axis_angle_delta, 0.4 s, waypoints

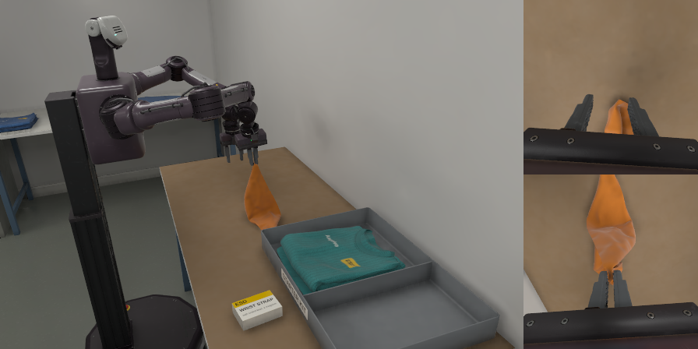R 527 -124 1039, 10 15 -98, -100 2 -10, 7. L 519 146 954, 0 -6 -100, 100 0 0, 49. Base. Camera 107 -1569 1645, 27 87 -40, 95 -32 -5

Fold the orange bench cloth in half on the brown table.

right position: -0.1 -0.5 0.2; rotation: -0.48 -0.44 -0.76 0.6; gripper: 0.4
left position: 0.1 -0.5 -0.1; rotation: -0.84 -0.16 -0.52 0.1
base: 0.0 0.0 0.0
